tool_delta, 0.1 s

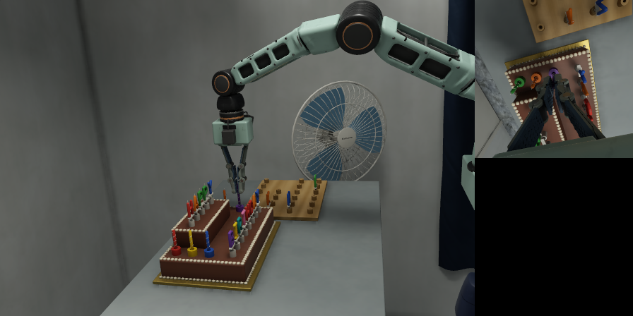R -33 409 1185, 0 100 0, 96 0 -27, 5. Base. Camera 539, -2 27 96, 100 8 0

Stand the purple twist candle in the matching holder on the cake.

R500499503500500500495
